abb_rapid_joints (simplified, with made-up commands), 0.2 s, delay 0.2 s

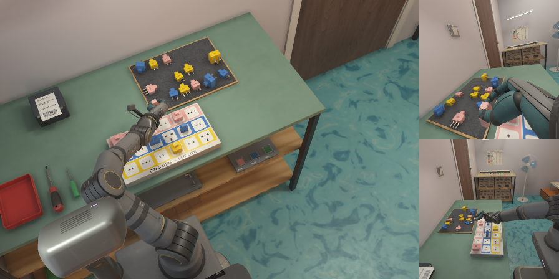R joints -47 46 -63 113 48 -10 72, 599 -140 146, 85 0 -53, 0 -100 0, 4, tips 12 27 104, 14 52 105, 5 34 54. Torso joints 485. Base. Camera -343 59 1415, 48 -21 -85, -44 -90 -3
MoveAbsJ [-46.8,46.0,-62.6,112.9,47.9,-10.0,72.3], v10, fine, tool0;
g_MoveTo 3.7;
Set_thumb [11.9,26.7,104.2];
Set_index [13.6,51.8,104.7];
Set_middle [4.6,34.1,54.0];
Set_torso [485.0];
Set_base [0.0,0.0,0.0];

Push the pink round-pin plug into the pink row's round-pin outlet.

MoveAbsJ [-46.6,46.0,-62.4,112.7,47.9,-10.0,72.3], v20, fine, tool0;
g_MoveTo 0.0;
Set_thumb [13.7,40.7,100.0];
Set_index [15.4,38.8,99.9];
Set_middle [4.5,34.0,54.0];
Set_base [-33.0,-7.3,0.1];
